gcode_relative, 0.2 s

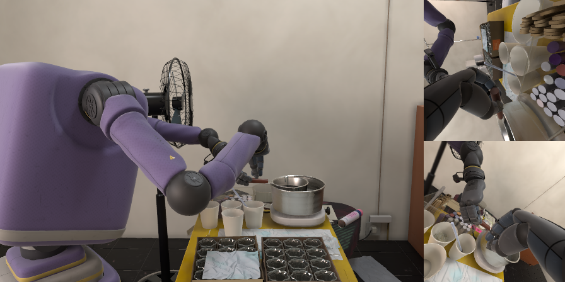R 540 -345 198, 21 13 -97, 80 55 24, 0, tips 17 33 106, 26 44 107, 7 44 107. L 586 -252 147, 58 -55 -60, 70 72 3, 8, tips 17 -29 105, 26 -53 106, 7 -53 106. Camera -268 -1142 535, 61 76 -20, 77 -63 -4

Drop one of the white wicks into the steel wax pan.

T1 G91 G1 X48.0 Y-6.6 Z1.4 A1.7 B-2.8 C-4.4 S0.0
T1 M100 (thumb) 1.7 -0.1 -0.5
T2 G91 G1 X0.0 Y0.0 Z0.0 A0.0 B0.0 C0.0 S0.0
T2 M100 (thumb) -0.1 2.6 0.5
T2 M100 (index) 0.0 -1.5 0.9
